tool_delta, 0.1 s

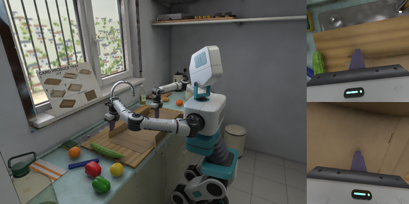R 9 723 1404, -1 100 0, 52 1 85, 0. L -332 697 1199, -22 96 14, 53 0 85, 0. Base. Camera 761, -1 37 93, 100 3 0

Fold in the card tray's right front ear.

R500500509500500500500 L461487490500499500500
